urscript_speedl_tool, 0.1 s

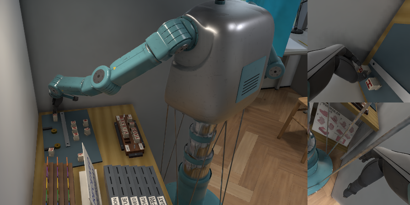R 279 874 1328, 15 99 -1, -98 15 9, 96, tips 15 -12 123, 21 106 124, 4 106 125. L -429 828 1210, -29 95 -6, 20 0 -98, 15, tips 15 -26 124, 15 -68 125, 7 -43 74. Base. Camera 869, 4 53 85, 100 -7 0

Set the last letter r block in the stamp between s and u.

speedl(in_tool([0.000, 0.000, 0.000, 0.00, 0.00, 0.00]), a=5) # right
rq_move(0) # right
set_thumb([0.000, 0.000, 0.000]) # right
set_index([0.000, 0.000, 0.000]) # right
set_middle([0.000, 0.000, 0.000]) # right
speedl(in_tool([0.000, 0.000, 0.000, 0.00, 0.00, 0.00]), a=5) # left
rq_move(217) # left
set_thumb([0.000, 0.000, 0.000]) # left
set_index([0.000, 0.000, 0.000]) # left
set_middle([0.000, 0.000, 0.000]) # left
set_base([0.000, 0.000, 0.00])
